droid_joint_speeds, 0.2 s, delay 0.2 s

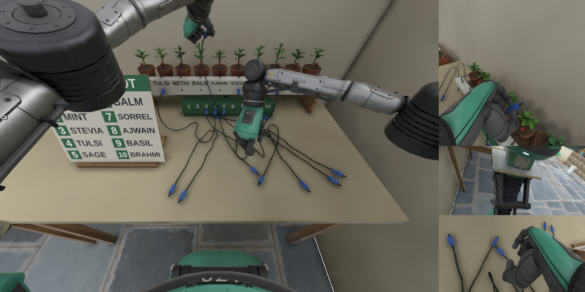R joints 92 30 -91 82 -69 101 93, 450 -122 113, 3 -33 -94, -82 52 -21, 14, tips 17 27 106, 17 68 108, 7 44 74, -10 40 66, -21 40 59. L joints 110 -3 -101 27 -112 59 -66, 803 46 325, 56 -42 -71, -52 -85 9, 1, tips 18 -35 107, 19 -56 109, 7 -45 62, -10 -44 56, -22 -42 51. Torso joints 245. Base. Head 0 43. Camera 136 0 492, 64 0 -77, 0 -100 0

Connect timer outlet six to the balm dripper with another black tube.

[-0.23, -0.22, 0.00, -0.61, 0.24, -0.01, 0.19, 0.85, 0.000, 0.000, 0.000, 0.000, 0.000, 0.000, 0.000, 0.000, 0.000, 0.000, 0.000, 0.000, 0.000, 0.000, 0.000, -0.02, -0.03, 0.00, -0.07, 0.00, -0.04, -0.02, 1.00, 0.000, 0.000, 0.000, 0.000, 0.000, 0.000, 0.000, 0.000, 0.000, 0.000, 0.000, 0.000, 0.000, 0.000, 0.000, 0.000, 0.000, 0.000, 0.00, 0.00, 0.00]
